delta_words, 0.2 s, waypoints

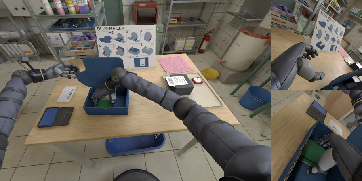R -178 515 362, 0 100 0, -100 0 0, 90, tips 15 -5 124, 21 98 125, 4 101 125, -12 98 122, -27 96 106. L -343 398 498, 94 34 0, -1 0 -100, 56, tips 15 -11 124, 21 -82 126, 4 -82 125, -13 -82 122, -27 -85 109. Base. Camera 532, 0 74 67, 100 0 0

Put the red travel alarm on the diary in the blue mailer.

R right 0 close 2t501501500i500500500m500498500r500500500l500502499 L right 0 open 1t500500500i500500500m500500500r500500500l500500500 B500500500
